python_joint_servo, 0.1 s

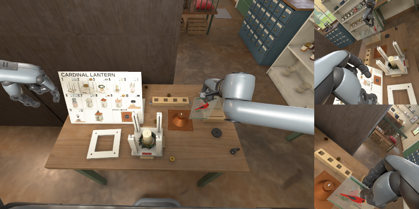R joints 48 82 -71 134 30 -60 81, 521 -199 1122, 4 0 -100, 100 2 4, 0, tips 16 40 122, 24 53 124, 6 53 123, -13 42 57. L joints 118 131 -123 118 -54 66 119, 386 331 1271, 0 0 -100, -50 86 0, 20, tips 17 -21 123, 26 -72 124, 6 -43 75, -13 -40 67. Torso joints 853. Base. Head 1 53. Camera 124 1 1600, 60 1 -80, 2 -100 0
right.servo_j([0.831, 1.437, -1.235, 2.335, 0.526, -1.040, 1.419])
right.gripper.move(0.000)
right.move_thumb(0.016, 0.040, 0.122)
right.move_index(0.024, 0.053, 0.124)
right.move_middle(0.006, 0.053, 0.123)
right.move_ring(-0.013, 0.042, 0.057)
left.servo_j([2.053, 2.294, -2.143, 2.066, -0.947, 1.152, 2.082])
left.gripper.move(0.020)
left.move_thumb(0.017, -0.021, 0.123)
left.move_index(0.026, -0.072, 0.124)
left.move_middle(0.006, -0.043, 0.075)
left.move_ring(-0.013, -0.040, 0.067)
torso.move(0.853)
base.move(0.000, 0.000, 0.000)
head.move(0.017, 0.921)

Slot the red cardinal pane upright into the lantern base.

right.servo_j([0.873, 1.362, -1.218, 2.438, 0.526, -1.210, 1.475])
right.gripper.move(0.001)
right.move_thumb(0.022, 0.074, 0.103)
right.move_index(0.022, 0.033, 0.114)
right.move_middle(0.006, 0.036, 0.114)
right.move_ring(-0.013, 0.041, 0.058)
left.servo_j([2.053, 2.295, -2.143, 2.066, -0.947, 1.153, 2.081])
left.move_middle(0.006, -0.044, 0.074)
left.move_ring(-0.013, -0.040, 0.066)
